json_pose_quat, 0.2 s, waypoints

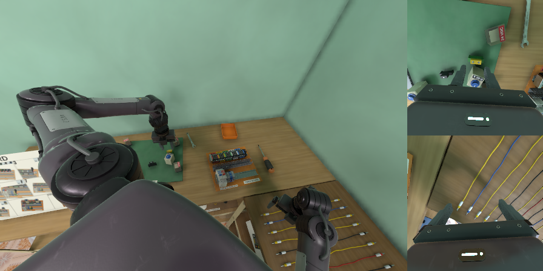R 431 -102 60, 0 0 -100, 0 -100 0, 110. L 309 520 93, 0 0 -100, 76 -65 0, 43. Base. Head 43 48. Camera 111 56 711, 49 45 -75, 68 -73 0
{"right": {"position": [0.431, -0.102, 0.060], "rotation": [0.001, 1.000, 0.000, -0.001], "gripper": 0.110}, "left": {"position": [0.309, 0.520, 0.093], "rotation": [0.001, -0.908, -0.420, 0.002], "gripper": 0.043}, "base": [0.000, 0.000, 0.000], "head": [0.750, 0.838]}

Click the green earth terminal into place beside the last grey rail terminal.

{"right": {"position": [0.432, -0.102, 0.059], "rotation": [0.001, 1.000, 0.000, -0.002]}, "left": {"position": [0.310, 0.520, 0.067], "rotation": [0.000, -0.909, -0.418, 0.002]}}
